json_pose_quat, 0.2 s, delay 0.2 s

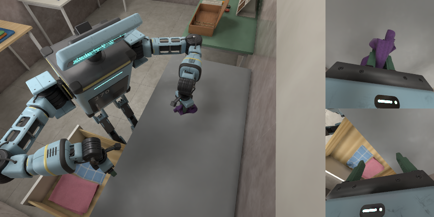R 423 -250 967, 1 -1 -100, 100 0 1, 90. L 441 256 944, -1 1 -100, -97 24 1, 18. Base. Camera 802 -209 1792, -44 37 -82, 69 72 -4
{"right": {"position": [0.423, -0.250, 0.967], "rotation": [0.006, 0.707, 0.707, 0.002], "gripper": 0.090}, "left": {"position": [0.441, 0.256, 0.944], "rotation": [0.001, 0.617, -0.787, -0.005], "gripper": 0.018}, "base": [0.000, 0.000, 0.000]}

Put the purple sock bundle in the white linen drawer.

{"right": {"position": [0.423, -0.250, 0.966]}, "left": {"position": [0.440, 0.256, 0.944], "rotation": [0.001, 0.616, -0.788, -0.005], "gripper": 0.009}, "base": [0.000, 0.000, -0.204]}
